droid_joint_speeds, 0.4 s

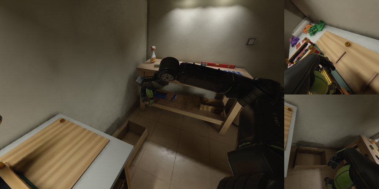R joints 110 69 -92 118 76 -77 51, 466 -284 263, -1 0 -100, 100 0 -1, 30, tips 15 24 124, 24 69 125, 6 69 125, -10 40 66, -21 39 59. L joints 99 35 -116 63 81 -101 135, 555 386 124, 0 -1 -100, 34 -94 1, 30, tips 8 -28 122, 24 -73 125, 6 -73 125, -10 -40 66, -21 -39 59. Torso joints 446. Base. Camera 98 -44 586, 73 -42 -54, -50 -87 0

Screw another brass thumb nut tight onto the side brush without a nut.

[0.01, 0.01, 0.00, 0.02, 0.00, -0.01, 0.01, 0.69, 0.000, 0.000, 0.000, 0.000, 0.000, 0.000, 0.000, 0.000, 0.000, 0.000, 0.000, 0.000, 0.000, 0.000, 0.000, -0.07, -0.18, 0.08, -0.21, 0.13, -0.17, 0.23, 0.61, 0.015, 0.012, 0.001, 0.000, 0.000, 0.000, 0.000, 0.000, 0.000, 0.000, 0.000, 0.000, 0.000, 0.000, 0.000, 0.000, 0.001, 0.001, -0.001]
